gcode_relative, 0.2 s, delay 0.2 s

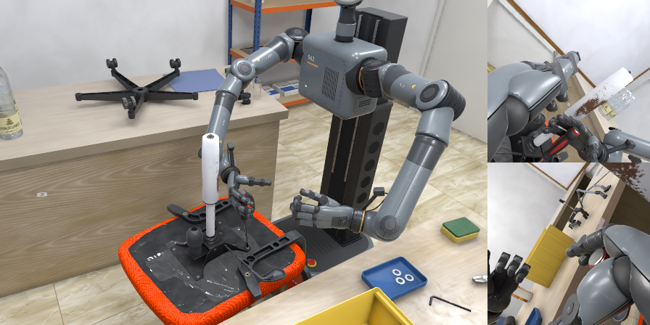R 539 236 858, -50 87 4, 86 50 -11, 96, tips 17 -13 122, 29 105 124, 6 107 125, -18 106 121. L 481 378 929, 2 -100 -2, -100 -2 -1, 0, tips 66 -95 80, 27 -81 105, 6 -85 111, -16 -79 105. Camera 1092 1025 1584, -45 -71 -54, -86 52 3

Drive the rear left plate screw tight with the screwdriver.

T1 G91 G1 X-3.0 Y-0.2 Z-15.8 A0.7 B0.2 C1.0 S42.1
T1 M100 (thumb) 0.7 32.9 -0.9
T1 M100 (index) -1.4 -18.8 1.1
T1 M100 (middle) 0.0 -11.1 0.2
T1 M100 (ring) -0.6 -1.6 0.0
